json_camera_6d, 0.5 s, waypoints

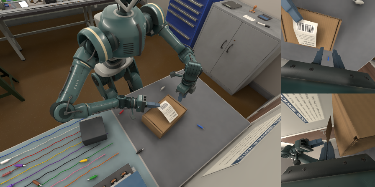R 98 69 839, 99 12 4, -10 61 79, 0. L 231 23 826, -2 66 76, 71 -52 47, 30. Base. Camera 813, 9 -60 -79
{"right": {"position": [0.098, 0.069, 0.839], "rotation": [-0.069, 0.785, -0.615, -0.099, 0.608, 0.788], "gripper": 0.000}, "left": {"position": [0.231, 0.023, 0.826], "rotation": [-0.702, -0.548, 0.455, 0.712, -0.520, 0.472], "gripper": 0.030}, "base": [0.000, 0.000, 0.000]}

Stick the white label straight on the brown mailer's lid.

{"right": {"position": [0.097, 0.071, 0.848], "rotation": [-0.069, 0.785, -0.616, -0.138, 0.604, 0.785], "gripper": 0.000}, "left": {"position": [0.195, 0.073, 0.803], "rotation": [-0.693, -0.597, 0.405, 0.718, -0.516, 0.468], "gripper": 0.030}, "base": [0.000, 0.000, 0.000]}
